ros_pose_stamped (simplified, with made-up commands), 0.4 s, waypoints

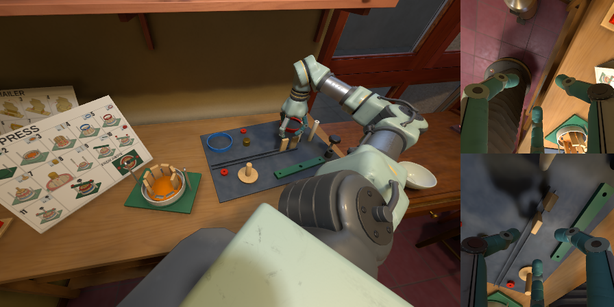R 262 -643 137, 0 1 -100, -85 53 1, 58, tips 0 -37 146, 32 18 146, -32 19 146. L 472 293 219, 0 0 -100, 98 18 0, 60, tips 0 38 147, 33 -19 147, -33 -19 146. Base. Head -49 46. Camera 77 -63 585, 45 -52 -72, -76 -65 0
right_pose: {position: {x: 0.2625, y: -0.6426, z: 0.1365}, orientation: {x: -0.483, y: 0.875, z: 0.005, w: 0.003}}
right_gripper: {position: 0.0577}
right_thumb: {thumb_x: 0.0000, thumb_y: -0.0370, thumb_z: 0.1465}
right_index: {index_x: 0.0317, index_y: 0.0185, index_z: 0.1463}
right_middle: {middle_x: -0.0319, middle_y: 0.0186, middle_z: 0.1463}
left_pose: {position: {x: 0.4722, y: 0.2934, z: 0.2191}, orientation: {x: -0.640, y: -0.769, z: -0.002, w: 0.000}}
left_gripper: {position: 0.0604}
left_thumb: {thumb_x: 0.0000, thumb_y: 0.0382, thumb_z: 0.1468}
left_index: {index_x: 0.0335, index_y: -0.0192, index_z: 0.1469}
left_middle: {middle_x: -0.0329, middle_y: -0.0186, middle_z: 0.1464}
base: {forward: 0.0000, left: 0.0000, turn_left: 0.000}
head: {pan: -0.857, tilt: 0.803}

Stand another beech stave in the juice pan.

right_pose: {position: {x: 0.2594, y: -0.6507, z: 0.1152}, orientation: {x: -0.476, y: 0.879, z: 0.001, w: 0.001}}
right_gripper: {position: 0.0575}
right_thumb: {thumb_x: 0.0000, thumb_y: -0.0369, thumb_z: 0.1463}
right_index: {index_x: 0.0311, index_y: 0.0182, index_z: 0.1464}
right_middle: {middle_x: -0.0316, middle_y: 0.0189, middle_z: 0.1463}
left_pose: {position: {x: 0.4722, y: 0.2940, z: 0.2186}, orientation: {x: -0.640, y: -0.769, z: -0.002, w: 0.000}}
left_gripper: {position: 0.0610}
left_thumb: {thumb_x: 0.0000, thumb_y: 0.0386, thumb_z: 0.1469}
left_index: {index_x: 0.0333, index_y: -0.0192, index_z: 0.1470}
left_middle: {middle_x: -0.0330, middle_y: -0.0188, middle_z: 0.1463}
base: {forward: -0.0002, left: -0.0002, turn_left: 0.001}
head: {pan: -0.843, tilt: 0.803}
